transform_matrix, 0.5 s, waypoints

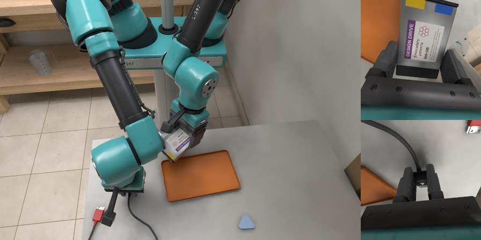R 733 -109 38, -12 1 -99, -7 -100 0, 21. L 592 44 89, 13 -17 -98, -76 -65 1, 74. Camera 1052 19 726, -62 2 -78, 3 100 -1
right matrix: 0.990 -0.071 -0.122 0.733 -0.070 -0.997 0.011 -0.109 -0.122 -0.002 -0.992 0.038; gripper: 0.021
left matrix: 0.632 -0.763 0.134 0.592 -0.744 -0.646 -0.169 0.044 0.216 0.007 -0.976 0.089; gripper: 0.074

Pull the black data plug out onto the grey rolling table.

right matrix: 0.991 -0.054 -0.122 0.733 -0.053 -0.999 0.009 -0.110 -0.122 -0.002 -0.992 0.021; gripper: 0.001
left matrix: 0.340 -0.935 0.098 0.638 -0.895 -0.354 -0.271 0.088 0.288 0.004 -0.958 0.069; gripper: 0.065
